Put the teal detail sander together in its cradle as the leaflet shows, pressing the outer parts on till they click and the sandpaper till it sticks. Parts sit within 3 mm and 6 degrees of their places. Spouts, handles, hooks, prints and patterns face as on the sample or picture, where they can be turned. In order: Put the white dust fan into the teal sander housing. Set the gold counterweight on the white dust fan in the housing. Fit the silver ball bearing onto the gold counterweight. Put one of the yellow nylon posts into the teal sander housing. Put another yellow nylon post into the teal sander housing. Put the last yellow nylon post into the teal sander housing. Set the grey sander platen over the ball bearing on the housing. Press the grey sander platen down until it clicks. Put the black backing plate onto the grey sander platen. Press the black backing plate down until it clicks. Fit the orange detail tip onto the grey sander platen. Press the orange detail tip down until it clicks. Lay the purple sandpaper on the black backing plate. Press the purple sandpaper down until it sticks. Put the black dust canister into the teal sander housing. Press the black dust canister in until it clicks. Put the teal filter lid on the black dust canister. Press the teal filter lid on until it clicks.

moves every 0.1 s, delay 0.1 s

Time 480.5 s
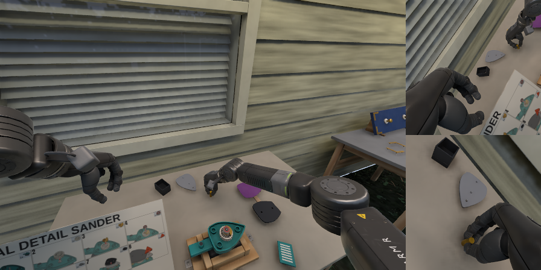C528 R514649385500600500436500577005t515535625i524555626m506555626r490540566l478539560e578577310 L448576319500600500483500401019t515470624i524437625m507436625r490459566l479461560e374552265

Rt501515496i499494498r500500497
Rt501513496m499496498l501500497
Rm499495498r500500497l501500497
Rt501510497i498493498r500500497
Rr500500497l500500498
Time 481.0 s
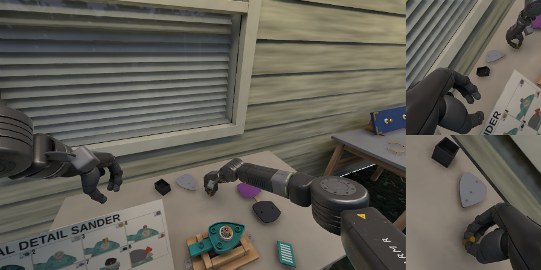C528 R514649385500600500436500577002t515539624i524555626m506557625r491540562l479539556e578577310 L448576319500600500483500401019t515470624i524437625m507436625r490459566l479461560e374552265

Rr500500497l500500498
hold
R501498499t502510497r500500497l500501498
R501491498
R501481496500501500500e506485501
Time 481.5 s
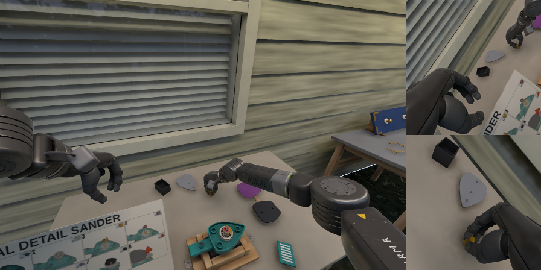C528 R514649385500600500436500577002t515538624i524554626m506556625r491540558l479540553e578577310 L448576319500600500483500401019t515470624i524437625m507436625r490459566l479461560e374552265

R501471491500503500500r499501499l500501498e511475500
R501465485500505500500e516470498
R500461476500507500500t502511496i498493497e519468496
R500461468500508500500t502513496m500494498r500502499l500501499e523466492
R500463461500508500500t503514495i498492497m500493497e523467490
